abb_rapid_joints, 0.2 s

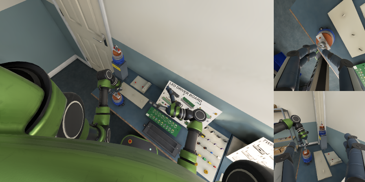R joints 4 -16 110 91 -102 4, 418 -12 398, 53 85 0, 85 -53 0, 126, tips 0 -75 146, 12 74 147, -12 74 147. L joints 21 -5 108 28 -97 105, 423 326 215, -10 18 -98, 51 -84 -21, 14, tips 0 16 145, 12 -15 147, -12 -15 146. Torso joints 839. Camera 93 22 1025, 43 15 -89, 33 -94 0
T_ROB_R: MoveAbsJ [3.7,-15.8,110.1,90.9,-101.7,4.3], vmax, fine, tool0;
T_ROB_R: g_MoveTo 126.1;
T_ROB_R: Set_thumb [0.0,-74.9,145.6];
T_ROB_R: Set_index [11.5,73.7,146.7];
T_ROB_R: Set_middle [-11.5,73.7,146.7];
T_ROB_L: MoveAbsJ [20.6,-4.6,108.4,27.6,-96.7,105.3], vmax, fine, tool0;
T_ROB_L: g_MoveTo 13.9;
T_ROB_L: Set_thumb [0.0,16.1,145.2];
T_ROB_L: Set_index [11.5,-14.8,146.8];
T_ROB_L: Set_middle [-11.5,-15.1,146.4];
Set_torso [839.0];

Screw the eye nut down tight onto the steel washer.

T_ROB_R: Set_thumb [0.0,-74.8,145.6];
T_ROB_R: Set_index [11.5,73.6,146.8];
T_ROB_R: Set_middle [-11.5,73.6,146.8];
T_ROB_L: MoveAbsJ [22.7,-10.0,112.7,24.9,-75.9,135.5], vmax, fine, tool0;
T_ROB_L: g_MoveTo 13.7;
T_ROB_L: Set_thumb [0.0,16.2,145.2];
T_ROB_L: Set_index [11.5,-14.1,146.2];
T_ROB_L: Set_middle [-11.5,-14.9,146.3];
